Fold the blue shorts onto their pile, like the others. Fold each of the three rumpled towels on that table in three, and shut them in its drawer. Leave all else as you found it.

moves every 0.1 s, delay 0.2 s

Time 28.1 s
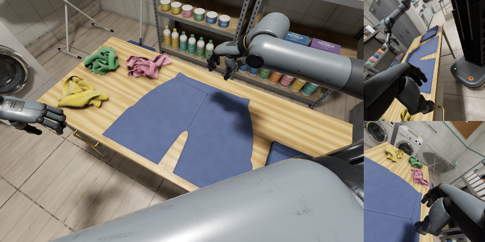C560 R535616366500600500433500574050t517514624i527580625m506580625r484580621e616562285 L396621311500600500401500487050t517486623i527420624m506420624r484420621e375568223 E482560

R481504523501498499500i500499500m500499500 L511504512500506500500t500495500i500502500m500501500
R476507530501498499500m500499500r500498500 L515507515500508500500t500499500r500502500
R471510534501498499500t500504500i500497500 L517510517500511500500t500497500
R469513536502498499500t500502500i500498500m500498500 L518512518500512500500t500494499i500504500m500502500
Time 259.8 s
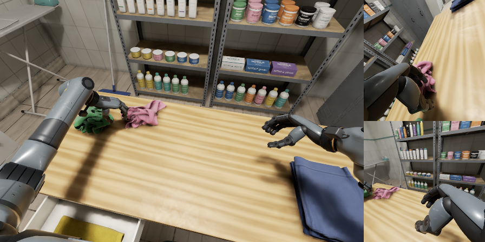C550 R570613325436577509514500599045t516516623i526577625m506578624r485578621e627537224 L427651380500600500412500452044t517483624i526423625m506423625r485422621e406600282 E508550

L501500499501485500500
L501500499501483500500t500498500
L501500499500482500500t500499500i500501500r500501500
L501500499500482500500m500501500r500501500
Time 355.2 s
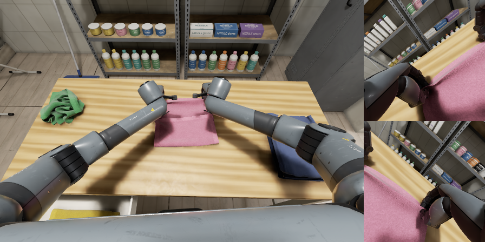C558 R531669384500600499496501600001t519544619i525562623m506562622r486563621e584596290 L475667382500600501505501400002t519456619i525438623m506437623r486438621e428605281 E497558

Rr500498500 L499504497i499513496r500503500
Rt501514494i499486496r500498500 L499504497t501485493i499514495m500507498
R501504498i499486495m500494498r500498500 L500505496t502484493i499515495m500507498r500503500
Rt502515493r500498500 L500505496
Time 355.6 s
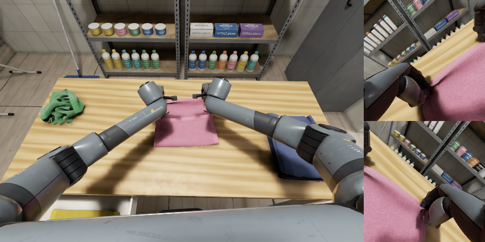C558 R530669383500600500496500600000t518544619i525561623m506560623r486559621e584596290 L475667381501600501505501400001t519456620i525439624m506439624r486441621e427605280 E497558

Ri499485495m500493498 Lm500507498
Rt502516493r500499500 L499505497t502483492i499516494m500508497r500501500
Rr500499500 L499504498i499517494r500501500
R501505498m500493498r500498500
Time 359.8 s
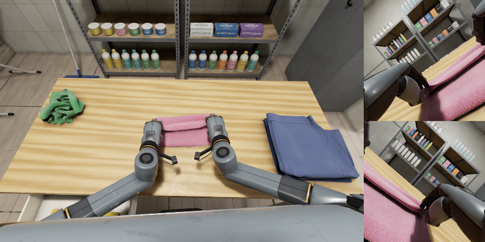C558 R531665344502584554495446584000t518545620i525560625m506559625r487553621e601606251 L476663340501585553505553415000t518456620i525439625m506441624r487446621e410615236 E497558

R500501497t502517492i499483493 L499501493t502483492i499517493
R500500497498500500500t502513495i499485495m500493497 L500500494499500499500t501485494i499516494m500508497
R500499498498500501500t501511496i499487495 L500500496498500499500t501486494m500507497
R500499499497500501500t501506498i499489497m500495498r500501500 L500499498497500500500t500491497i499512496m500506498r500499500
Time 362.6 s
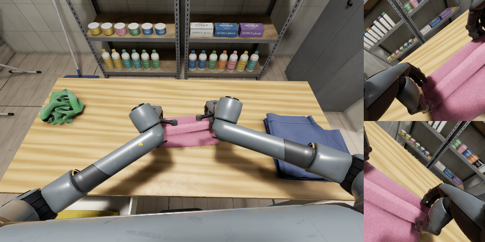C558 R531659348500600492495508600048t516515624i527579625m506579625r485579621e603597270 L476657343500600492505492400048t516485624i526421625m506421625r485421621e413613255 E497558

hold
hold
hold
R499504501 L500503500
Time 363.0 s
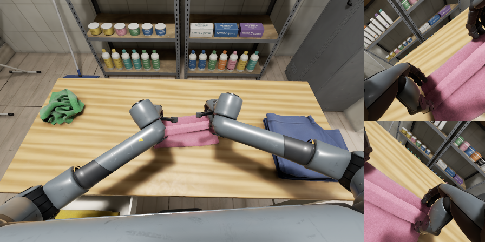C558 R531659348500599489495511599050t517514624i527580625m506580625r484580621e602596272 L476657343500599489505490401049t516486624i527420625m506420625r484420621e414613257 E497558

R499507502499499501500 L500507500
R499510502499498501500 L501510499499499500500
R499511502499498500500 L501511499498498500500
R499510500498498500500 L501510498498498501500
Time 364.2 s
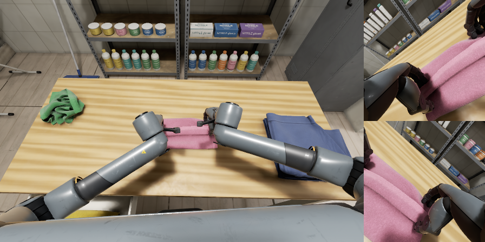C558 R531665342500599487492513599050t517514624i527580625m506580625r484580621e603597269 L477663334499599487508487401049t516486624i527420625m506420625r484420621e414615252 E497558

R501500485m500499500 L501499484e494499492
R501500485 L501500484499500500500
R501500486 L501499485
R501500486 L501499485
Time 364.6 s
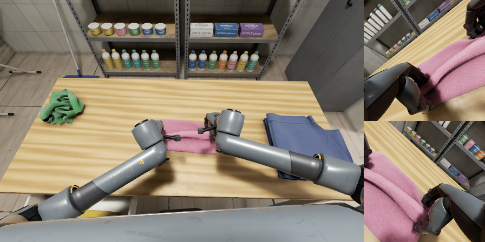C558 R531665335499599487492513599050t517514624i527580625m506580625r484580621e605597265 L477663327499599487508487401049t516486624i527420625m506420625r484420621e412615247 E497558

R500499486 L501499486
R501498487 L501497487
R501495488 L501495488
R501493490 L501492490
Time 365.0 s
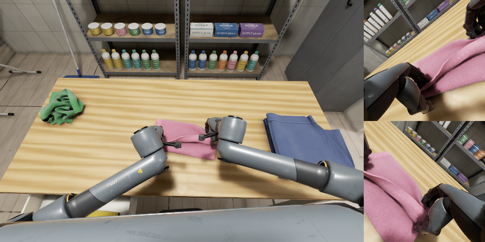C558 R532664329499599487492513599050t517514624i527580625m506580625r484580621e607597261 L477662321499599487508487401049t516486624i527420625m506420625r484420621e411615243 E497558

R501492492 L501491492
R501492494 L501492494
R500494496 L500495496
L500497498
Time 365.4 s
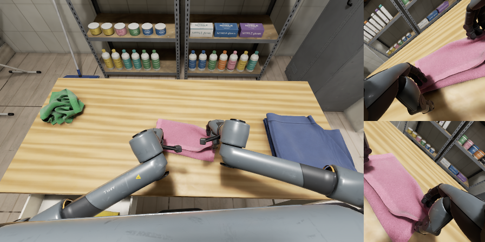C558 R532661325499599487492513599050t517514624i527580625m506580625r484580621e609595258 L478659317499599487508487401049t516486624i527420625m506420625r484420621e410615240 E497558

hold
hold
hold
R500498498500501500500t500499500i500501500m500501500r500501500 L500499502501502500500t501501500i500499500r500499500
R500497495501502500500t500498500i500502500m500503500r500502500 L499498505501503499500t501503500i500498500m500498500r500498500
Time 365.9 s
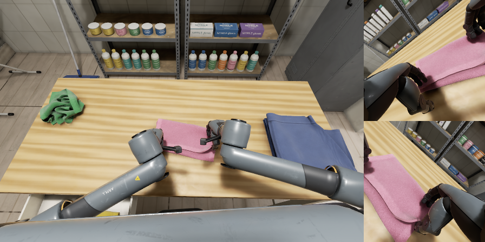C558 R532660324499599486492513599050t517514624i527580625m506580625r484580621e610595258 L478658316499599487508487401049t516486624i527420625m506420625r484420621e410615240 E497558

R499496492502504500500 L499497507502505499500
R498495491503506499500t500498500i500502500r500502500e499503495 L498496509503506499500i500498500r500498500
R497496491503508499500t500497500i500502500m500502500r500502500 L498498512503507499500t500502500i500498500m500498500r500498500
R497499492503508499500i500502500m500502500r500503500 L497500514504508499500t500502500i500498500m500498500r500498500
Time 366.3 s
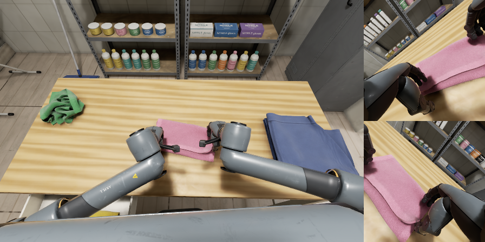C558 R532659322499599489497511599053t517512624i527582625m506582625r484582621e610595256 L478657318500599489502489401053t517488624i527419625m506418625r484418621e408614240 E497558

R496501494504508499500t500497500i500502500m500502500 L496501515504509499500t500503500i500498500m500497500r500497500
R494501496504508499500i500502500m500502500r500502500 L497502515504508499500i500498500
R494502496503508500500t500498500i500502500m500502500r500502500 L497503514504508499500t500502500i500498500m500498500r500498500
R494503497503508500500i500502500 L497504512503508499500i500498500
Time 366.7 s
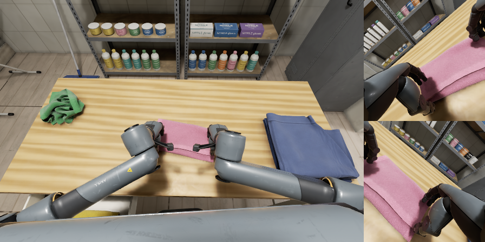C558 R530658319500600494509506599058t517509624i527584625m506584625r484584621e608599254 L476657325500600494490494401058t517491624i527416625m506416625r484416621e405611243 E497558

R495506500503506499500 L498505510503506500500t500501500m500499500r500499500
R496508503502503499500 L498506508502503500500
R497508503501502500500 L499507505501502500500e498497504
R498505503 L500505504501502500500
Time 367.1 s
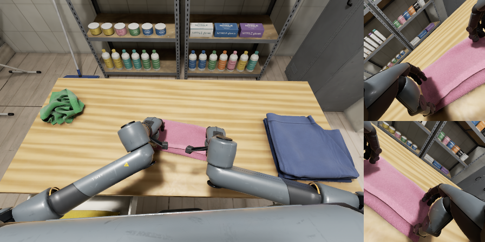C558 R528660318500600499519501598061t517508624i527586625m506586625r484586621e603604252 L476659330500600499480499402061t517492624i527414625m506414625r484414621e403609245 E497558

R499503502500501500500 L500503502
hold
hold
hold
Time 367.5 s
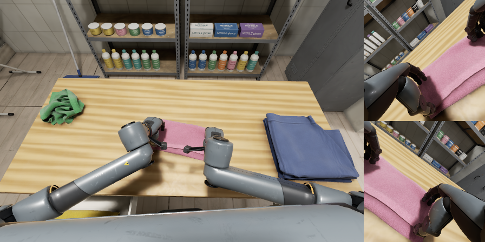C558 R527663320500600499521501598061t517508624i527586625m506586625r484586621e601605253 L475661332500600500478500402061t517492624i527414625m506414625r484414621e402609246 E497558

R501503499 L500502500
R501506499 L500504501
R500507499 L501505501
R500506499 L501505501
R500504499 L500503501
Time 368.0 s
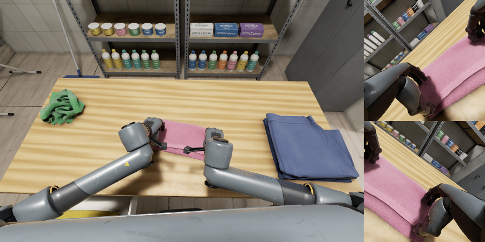C558 R527664319500600499521501598061t517508624i527586625m506586625r484586621e601606252 L475662332500600500478500402061t517492624i527414625m506414625r484414621e402609246 E497558

hold
hold
hold
R500501500 L500501500
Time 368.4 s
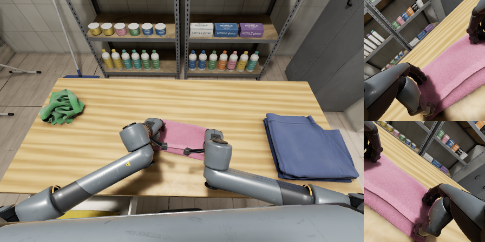C558 R527666319500600499521501598061t517508624i527586625m506586625r484586621e601606252 L475663332500600500478500402061t517492624i527414625m506414625r484414621e403609246 E497558

R500503500 L500503500
R500504500 L500505500
R500505500 L500505500
R499505500 L500505500
R500500500 L500500500
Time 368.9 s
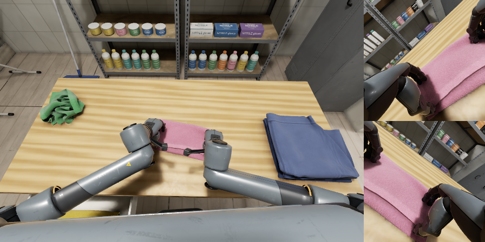C558 R527667319500600499521501598061t517508624i527586625m506586625r484586621e601606252 L475665332500600500478500402061t517492624i527414625m506414625r484414621e403610246 E497558

Rm500501500
hold
hold
R500500500 Lm500499500
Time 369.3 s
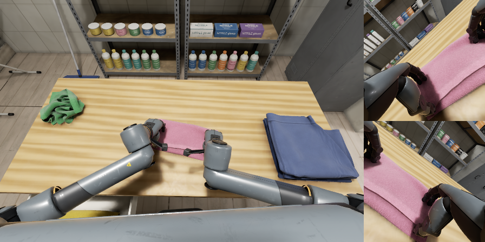C558 R527667319500600500521500598061t517508624i527586625m506586624r484586621e601606252 L475665332500600500478500402061t517492624i527414625m506414625r484414621e403610246 E497558

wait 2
R500501500 L500501500
R500502500m500501501 L500502500
L500503500
R500502500 L500503500
L500503500
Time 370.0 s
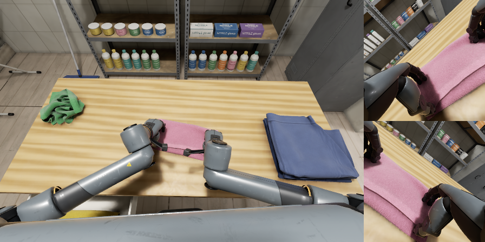C558 R527667319500600500521500598062t517508624i527586625m506586625r484586621e601606252 L475665332500600500478500402061t517492624i527414625m506414625r484414621e403610246 E497558

R500503500 L500503500
Lt500501500
Rt500501500i500499501m500499500r500499500 L500503500t500499500i500501500m500501500r500501500
Rt500503500i500498500r501494500 Lt500497500i500502500r501506500
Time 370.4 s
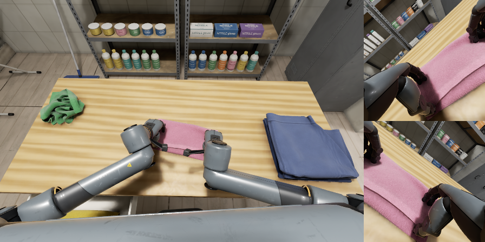C558 R527667319500600500521500598062t517508624i527586625m506586625r484586621e600607252 L475666333500600500478500402061t517492624i527414625m506414624r484414621e404610246 E497558

Rt500510500i500494500m500497500 Lt500490500i500505500m500503500
R500503500t501515499i499491499m500495499 L500503499t501484499i499508500m500505500
Rt501516498i499490499m500494499r500496500 Lt501485499i499509500m500505500r500503500
Rt501515497i499489499m500492499r500495500 L500503499t501485497i499511499m500507499r500504500
Rt500508499m500493500r501493500 Lt500492499m500507500r501506500
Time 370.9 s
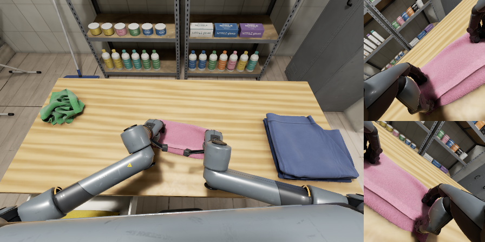C558 R527668319500600500521500598047t517518623i527581624m506583624r484581621e600607252 L475666332500600501478501402047t517482623i527419625m506417624r484420621e404610246 E497558

R500503499t500502500m500494500r501493500 L500504499t500497499m500506500r501507500
Rt499497501i500497500r501493500 Lt499502501m500504501r501507500
Rt499496501 Lt499503501i500502500m500503500
Rm500498501r500496500 Lt500503501r500503500
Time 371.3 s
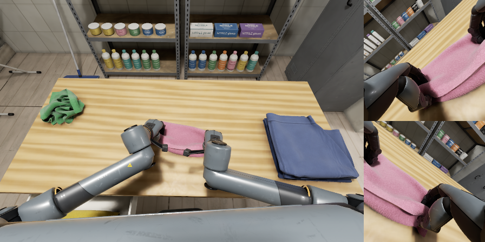C558 R527668319500600500521500598030t518528622i526573624m506576624r485574621e600607252 L476666333500600501478501402031t518472622i526426624m506423624r485425621e404610246 E497558

R500503499t500497501r500499500 Lt500503500r500501500
Rt500496501i500501501m500501501r500504500 Lt500505501i500500501m500500501r500497500
Ri500500501m500499501 L499504499m500501501
Rt500500501r500502500 Lt500503501m500500501r500499500
Rt500502500m500500501r500497500 Li500501500m500502500r500502500
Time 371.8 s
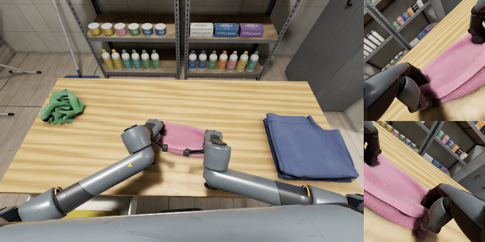C558 R527668320500600500521500598034t517523623i526573624m506574624r485570621e600607252 L476666333500600501478501402034t517476623i526426624m506425624r485430621e404610246 E497558

Rt500509498i500495499m500498499r500495500 Lt500490499i500506499r500504500
Rt501514497i499492499m500495499r500495500 Lt501482496i499510498m500505499
Lt502479495i499512498m500506499
Rt501515496i499490498m500495499 Lt502479493i499514496m500508498r500503500
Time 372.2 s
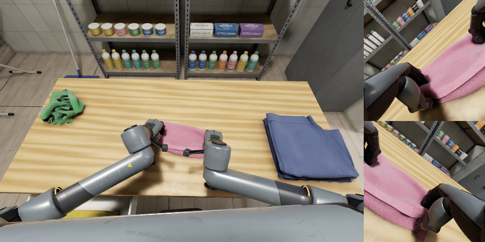C558 R527668320500600500521500598034t517523624i526573625m506574625r485571621e600607252 L476666333500600501478501402037t517479624i526427625m506425624r485429621e404610246 E497558

Rt501514496i499490497m500495499r500498500 Li499512497r500503500
Rt501516495i499488497m500493499r500498500 Lt501485494i499513496m500506499r500504500
Rt502514495i499489497m500493499r500498500 Lm500506500
Rt502518493i499486496m500492498r500497500 L500504499t502484494i499514496m500506499r500503500
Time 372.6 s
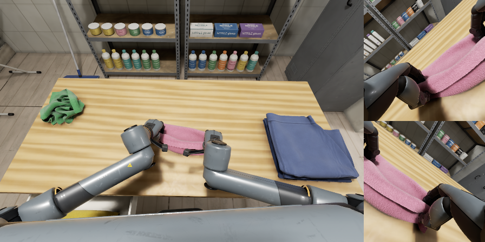C558 R527668320500600500521500598016t518536621i525567624m506570624r486567621e600607252 L475666333500600501478501402013t518462620i525434624m506431623r486432621e404610246 E497558

Ri499486496m500492498 Lt502483494i499514496m500507499
Rt502519492i499486496m500492498r500498500 Lt502483493i499515496r500502500
Ri499485496m500492498r500498500 Lt502482493m500507499r500503500
Rt502519492m500492498r500498500 Li499516495m500508498
Ri499485495r500498500 Lt502481492r500503499
Rt502520492i499484495m500491498r500498500 L499504498i499516495m500508498
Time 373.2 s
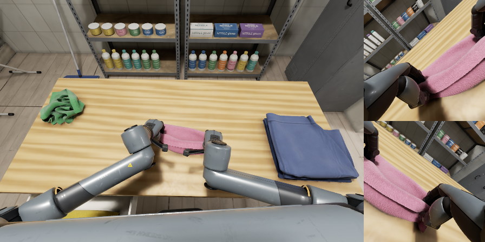C558 R527668320500600500521500598010t518539621i525564624m506567624r486562621e600607252 L476666333500600501478501402010t518461621i525435624m506434624r486438622e404610246 E497558

Rt502521491r500498500
Rm500491497r500498500 Li499517495
Rm500490497r500498500 Lt502480492m500508498r500502500
hold
Ri499483494 Lt502479491i499517494
Rt503522490r500498500 Li499518494m500509497r500502500
hold
L499504499
R501503499 Lt502478490
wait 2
Re502497504
R500503499e507489517
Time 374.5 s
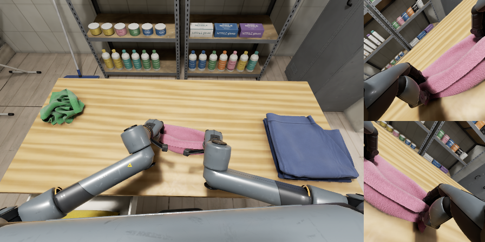C558 R527667320500600500521500598009t518539621i525564624m506565624r486559622e600607252 L476666333500600501478501402009t518461621i525436625m506435624r486440621e404610246 E497558

Re511482530
Re511478534
R500503499e508476534
Re505475534
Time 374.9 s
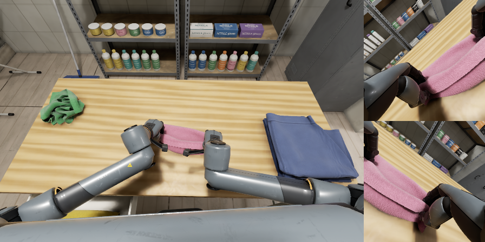C558 R527668320500600500521500598009t518539621i525564624m506565624r486559621e603602259 L475666333500600501478501402009t518461621i525436625m506435624r486440621e404610246 E497558

Re502475534
Re500475533
Re497475531
R499503499e495475530
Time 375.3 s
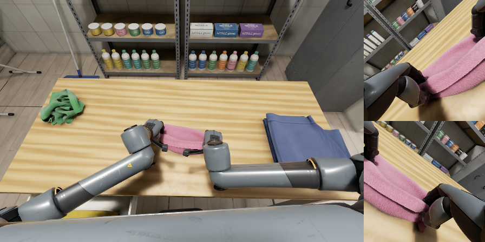C558 R527668320500600500521500598009t518539621i525564624m506565624r486559621e605592273 L475666333500600501478501402009t518461621i525436625m506435624r486440621e404610246 E497558

Re492475530
Re490474529
Re487474528
Re485474527
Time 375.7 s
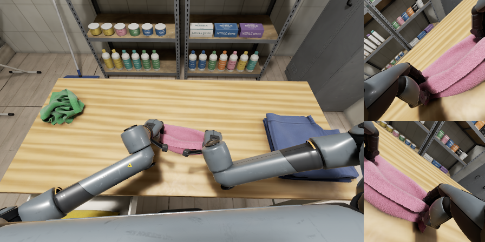C558 R527667320500600500521500598009t518539621i525564624m506565624r486559621e603581287 L475666333500600501478501402009t518461621i525436625m506435624r486440621e404610246 E497558

Re482474527
R500503499e480474525
R500499499e485478518 L499500499
R500495499e492484510 L500495499
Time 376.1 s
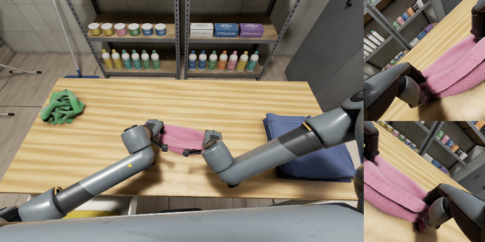C558 R527668320500600500521500598009t518539621i525564624m506565624r486559621e597570298 L475666333500600501478501402009t518461621i525436625m506435624r486440621e404610246 E497558

R500487499e498485505 L500487499r500502500
R500479500e503483502 L501480499
R500475500e506484499 L501475500
R499474500500501500500e507485498 L500473501500501500500
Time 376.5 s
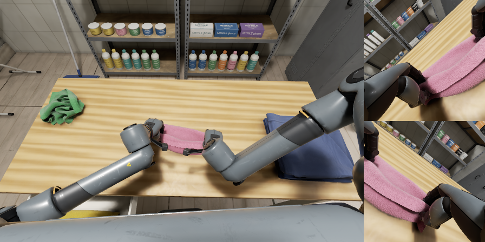C558 R527665319500600500521500598009t518539621i525563624m506565625r486559621e593562303 L476664332500600500478500402009t518461621i525437625m506436624r486441622e403610246 E497558

R495474501500504500500e502487501 L497473505500504500500
R491475502500506500500e496490504 L493476509500507500500i499518493
R486477502500508500500e490494507 L489477515500508500500r500501499
R481478503500508500500 L486478519500509500500m500508497
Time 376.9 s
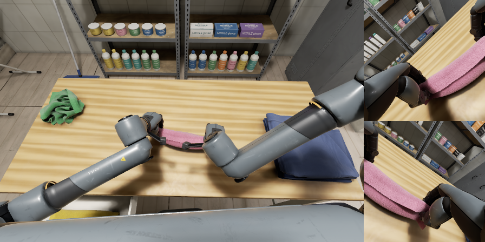C558 R526653319499600500524500597009t518539621i525563624m506565625r486559621e595555303 L475652333500600500476500403009t518461621i525437625m506436624r486441622e400607249 E497558

R478480503500508500500 L485480522500509500500
R477482503500509500500 L484483523500508500500
R476485504500510500500 L484484523500510499500
R475486504500511499500e473504512 L484486523500511499500
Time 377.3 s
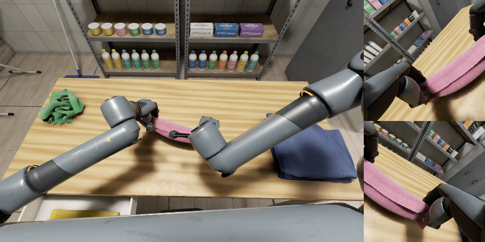C558 R519644321499600500535501593009t517539621i525563624m506565625r486559621e590554307 L470643340500600500463500407008t519461622i525437625m506437624r486442621e395600255 E497558

R473488504500512499500e469504512 L484489524500512500500
R471491505500512500500 L483491525500512500500
R472495505500512500500 L484494524500512500500
R472498505500512500500 L485498523500512500500
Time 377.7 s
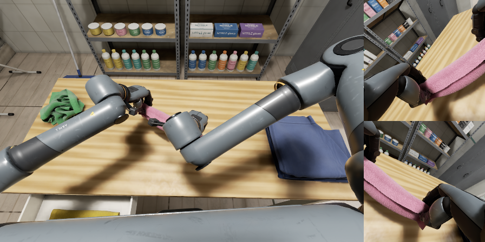C558 R508638322500600500551500586009t516539621i525563624m506565625r486559621e578556312 L463637350500600500449500414008t520461622i525437625m506437624r486442621e390591262 E497558

R474499505500511500500t505523490 L487499521501511500500
R477499505500510500500m500490496 L488499519501510500500
R482500504500508501500 L491500514500508500500
R487500502500505501500i499484494e485502501 L494500510500505500500
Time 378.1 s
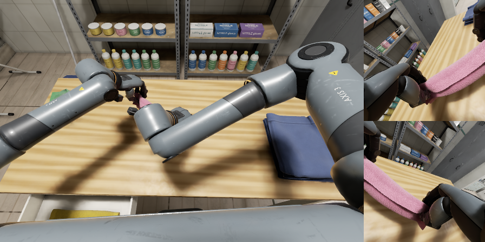C558 R496636325500600500565500576009t515539621i525563624m506565625r486559622e565561314 L457635360500600500434500425008t520461622i525437625m506437624r486442621e389585268 E497558

R493500501501503500500r500498499 Lt500478490
L500499501501501500500r500501500
R500500500500500500500
R501500500 L500500500
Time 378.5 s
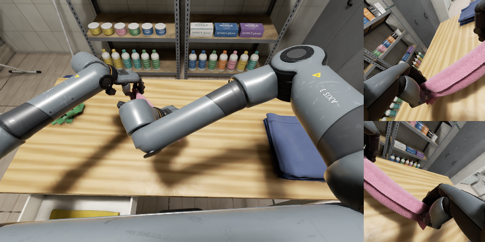C558 R490636326500600500571501570009t514539621i525562624m506565625r486559622e558563314 L454635365500600500428500430008t520461622i525437625m506437624r486442621e390583272 E497558

hold
hold
hold
hold
